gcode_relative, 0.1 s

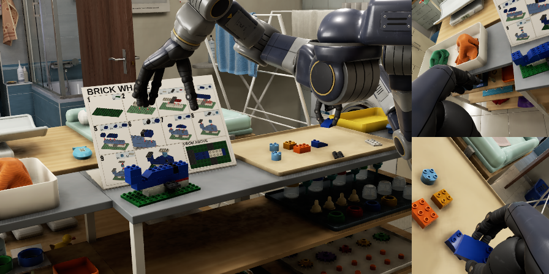R 385 -462 95, 0 0 -100, 100 -8 0, 26, tips 15 25 124, 23 67 125, 6 66 126, -10 43 56, -22 42 51. L 400 332 292, 0 0 -100, -100 0 0, 96, tips 15 12 123, 21 -106 124, 4 -106 125, -13 -107 122, -28 -104 102. Base. Camera -272 1138 487, 57 -78 -25, -81 -58 -3

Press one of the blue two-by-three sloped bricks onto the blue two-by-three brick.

T1 G91 G1 X10.7 Y21.1 Z1.0 A0.0 B-0.2 C-0.5 S11.2
